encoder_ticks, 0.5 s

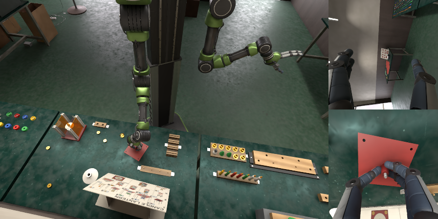R joints 20 -6 72 -39 -81 -63, 314 -379 40, 0 0 -100, 59 81 0, 6, tips 0 -11 145, 12 11 146, -12 12 146. L joints 59 -5 132 -1 -85 0, 340 664 512, 49 86 -14, -8 -12 -99, 126, tips 0 75 145, 12 -74 147, -12 -74 147. Torso joints 833. Base. Camera 818 -401 1176, -53 24 -81, 38 92 3
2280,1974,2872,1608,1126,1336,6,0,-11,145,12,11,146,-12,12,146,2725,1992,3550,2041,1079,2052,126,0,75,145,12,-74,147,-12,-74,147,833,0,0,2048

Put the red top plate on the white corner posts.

2279,1935,3010,1614,1048,1275,0,0,-6,142,12,7,145,-12,7,145,2724,1992,3550,2041,1079,2052,126,0,75,145,12,-74,147,-12,-74,147,833,0,0,2048
